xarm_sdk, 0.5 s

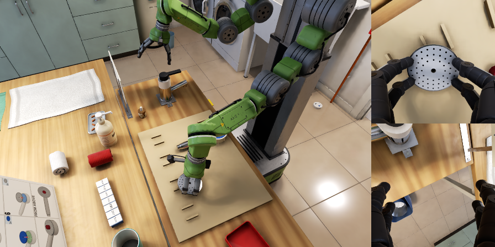R 495 -306 166, 31 -8 -95, 88 -36 32, 126, tips 18 -74 147, 18 74 147, -18 74 147, -18 -74 147. L 620 311 45, 14 -2 -99, -52 -85 -5, 58, tips 19 36 146, 18 -38 147, -18 -38 147, -18 39 147. Camera 808 674 825, -29 -60 -75, -89 45 -2
right.set_servo_cartesian([495.5, -305.7, 166.0, 161.3, -2.4, 68.3])
right.set_gripper_position(850)
right.move_thumb(18.4, -73.8, 146.7)
right.move_index(18.4, 73.7, 146.7)
right.move_middle(-18.4, 73.7, 146.7)
right.move_ring(-18.4, -73.7, 146.7)
left.set_servo_cartesian([620.0, 311.1, 45.5, -176.9, -7.3, -32.0])
left.set_gripper_position(389)
left.move_thumb(19.2, 35.9, 146.4)
left.move_index(18.4, -37.9, 146.6)
left.move_middle(-18.4, -38.2, 146.6)
left.move_ring(-18.4, 39.2, 146.7)

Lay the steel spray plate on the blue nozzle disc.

right.set_servo_cartesian([494.7, -306.2, 166.6, 161.3, -2.4, 68.3])
right.move_index(18.4, 73.6, 146.7)
right.move_middle(-18.4, 73.6, 146.7)
left.set_servo_cartesian([550.1, 259.5, 88.5, -178.1, -4.3, -31.9])
left.set_gripper_position(292)
left.move_thumb(18.1, 12.9, 140.4)
left.move_index(18.4, -1.9, 135.6)
left.move_middle(-18.4, -2.2, 135.6)
left.move_ring(-18.4, 2.1, 135.7)
